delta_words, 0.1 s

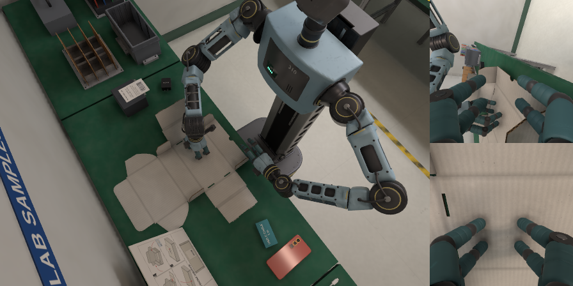R -51 1084 448, 0 100 0, 59 0 -81, 41, tips 18 -29 132, 19 29 131, -19 27 131, -19 -28 131. L 159 1015 429, -47 36 80, 40 90 -16, 41, tips 19 29 131, 19 -28 131, -19 -28 131, -19 28 131. Base. Camera 1102, 2 91 40, 100 -2 0

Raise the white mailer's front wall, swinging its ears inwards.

R down 10 away 1 tipaway 0 close 2t499502500i500500501m500497500r500500500 L left 25 up 23 near 19 tipaway 0 open 1t500499500i500500500m500500500r500500500 B500500500
